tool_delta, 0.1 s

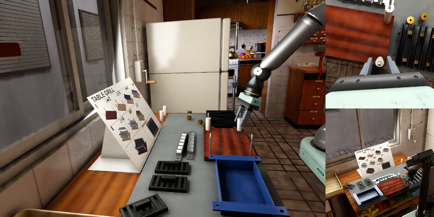R 323 338 877, -34 94 -3, -9 0 100, 42. Base. Camera 410, -1 29 96, 100 5 0

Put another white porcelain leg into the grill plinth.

R499500499500500500500 B500500500
